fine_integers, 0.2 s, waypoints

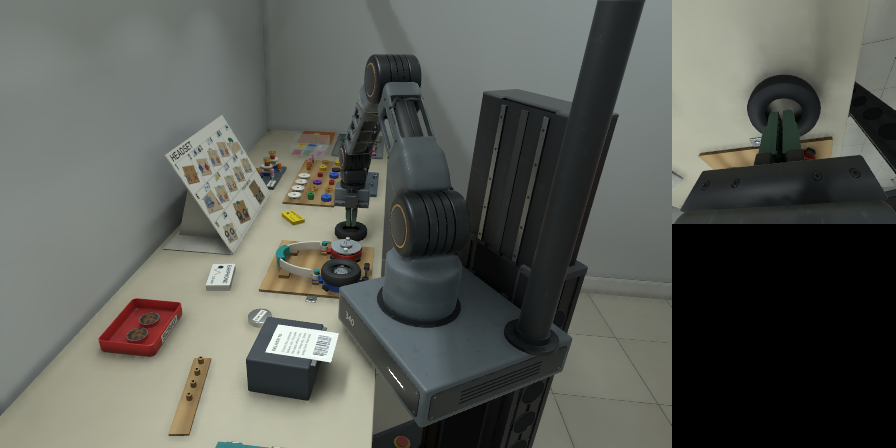R -35 -468 40, 0 1 -100, -85 53 0, 3. Base. Camera 531 601 621, -39 -81 -44, -91 42 3
-3450,-46757,3998,-15248,27427,104,340,0,0,0

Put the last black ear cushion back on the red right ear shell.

-3453,-46763,2887,-15256,27436,101,670,1,-1,-1
